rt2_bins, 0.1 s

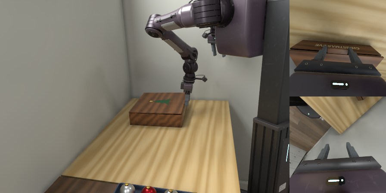R 390 -171 342, 2 -22 -98, 100 9 0, 56. L 409 58 91, 6 7 -100, -72 69 0, 70. Base. Camera -635 876 604, 84 -43 -33, -48 -88 -8

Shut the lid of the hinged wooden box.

0 128 128 128 128 128 128 125 128 128 126 128 128 128 107 128 128 128
